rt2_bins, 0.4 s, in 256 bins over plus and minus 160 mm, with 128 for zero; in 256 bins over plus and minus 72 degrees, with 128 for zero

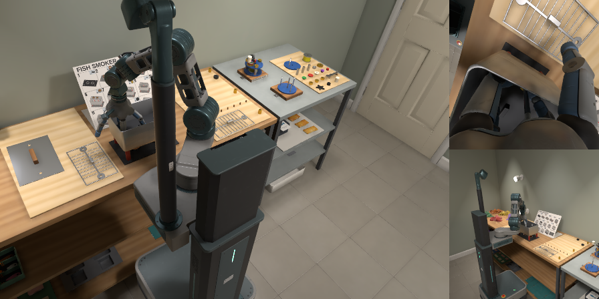R 448 101 124, 2 4 -100, 98 -22 2, 17, tips 0 -17 157, 98 0 156, 0 20 158, -97 0 156. Base. Camera -631 461 1063, 55 -48 -68, -59 -80 9

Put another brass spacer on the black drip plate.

0 128 128 175 128 128 128 207 128 123 128 146 128 117 128 132 128 110 128 117 128 128 128
